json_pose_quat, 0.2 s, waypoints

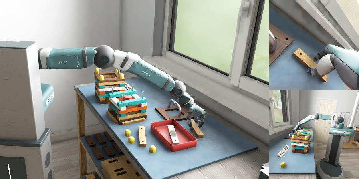R 177 -769 29, -3 -1 -100, 18 -98 0, 12, tips 15 28 124, 15 65 125, 7 43 66. Base. Camera -1036 -507 714, 92 3 -38, 4 -100 3
{"arm": {"position": [0.177, -0.769, 0.029], "rotation": [0.001, 0.996, 0.091, -0.018], "gripper": 0.012, "thumb": [0.015, 0.028, 0.124], "index": [0.015, 0.065, 0.125], "middle": [0.007, 0.043, 0.066]}, "base": [0.000, 0.000, 0.000]}

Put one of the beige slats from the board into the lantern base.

{"arm": {"position": [0.177, -0.768, 0.029], "rotation": [0.002, 0.996, 0.092, -0.017], "gripper": 0.000, "thumb": [0.016, 0.044, 0.119], "index": [0.018, 0.050, 0.120], "middle": [0.007, 0.043, 0.064]}}
